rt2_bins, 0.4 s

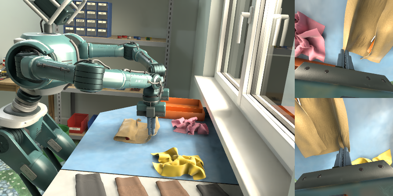R 503 -152 793, 6 1 -100, 100 -3 6, 2. L 515 52 798, 6 0 -100, -100 2 -6, 2. Base. Camera 541 -1229 1242, -6 96 -28, 100 7 6

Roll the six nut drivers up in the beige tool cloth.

0 107 129 150 128 118 128 252 105 130 152 129 118 128 251 128 128 128
